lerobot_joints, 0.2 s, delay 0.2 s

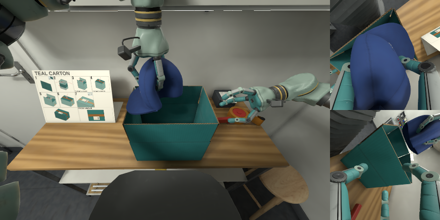R joints 91 72 -93 99 -45 77 136, 444 -243 1045, -1 93 -38, 87 20 46, 88, tips 0 -52 146, 45 26 146, -45 26 146. L joints 125 17 -95 90 -97 118 122, 443 36 1160, 0 1 -100, 4 100 1, 51, tips 0 40 146, 26 -15 146, -26 -15 147. Torso joints 328. Base. Head 0 45. Camera 107 -2 1366, 71 0 -71, 0 -100 0
{"right_j1.pos": 90.5, "right_j2.pos": 72.3, "right_j3.pos": -93.5, "right_j4.pos": 98.6, "right_j5.pos": -45.2, "right_j6.pos": 76.7, "right_j7.pos": 135.8, "right_grip.pos": 62, "right_thumb_x.pos": 0.0, "right_thumb_y.pos": -52.1, "right_thumb_z.pos": 146.0, "right_index_x.pos": 45.3, "right_index_y.pos": 26.0, "right_index_z.pos": 146.3, "right_middle_x.pos": -45.0, "right_middle_y.pos": 25.9, "right_middle_z.pos": 146.1, "left_j1.pos": 124.8, "left_j2.pos": 16.8, "left_j3.pos": -94.7, "left_j4.pos": 90.2, "left_j5.pos": -96.6, "left_j6.pos": 117.7, "left_j7.pos": 121.7, "left_grip.pos": 36, "left_thumb_x.pos": 0.0, "left_thumb_y.pos": 39.8, "left_thumb_z.pos": 146.3, "left_index_x.pos": 26.5, "left_index_y.pos": -15.4, "left_index_z.pos": 146.2, "left_middle_x.pos": -25.7, "left_middle_y.pos": -15.5, "left_middle_z.pos": 146.6, "t1.pos": 328.5, "forward.pos": 0.0, "left.pos": 0.0, "turn_left.pos": 0.0, "pan.pos": 0.0, "tilt.pos": 44.7}

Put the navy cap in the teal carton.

{"right_j1.pos": 90.6, "right_j2.pos": 72.2, "right_j3.pos": -93.5, "right_j4.pos": 98.8, "right_j5.pos": -45.2, "right_j6.pos": 76.4, "right_j7.pos": 136.1, "right_grip.pos": 62, "right_thumb_x.pos": 0.0, "right_thumb_y.pos": -52.0, "right_thumb_z.pos": 146.0, "right_index_x.pos": 45.2, "right_index_y.pos": 25.8, "right_index_z.pos": 146.3, "right_middle_x.pos": -44.7, "right_middle_y.pos": 25.7, "right_middle_z.pos": 146.1, "left_j1.pos": 118.3, "left_j2.pos": 6.2, "left_j3.pos": -93.2, "left_j4.pos": 86.8, "left_j5.pos": -98.5, "left_j6.pos": 111.4, "left_j7.pos": 131.5, "left_grip.pos": 34, "left_thumb_x.pos": 0.0, "left_thumb_y.pos": 38.2, "left_thumb_z.pos": 146.1, "left_index_x.pos": 25.7, "left_index_y.pos": -14.6, "left_index_z.pos": 146.1, "left_middle_x.pos": -25.2, "left_middle_y.pos": -14.7, "left_middle_z.pos": 146.5, "t1.pos": 328.4, "forward.pos": 0.0, "left.pos": 0.1, "turn_left.pos": 0.0, "pan.pos": -0.1, "tilt.pos": 44.7}
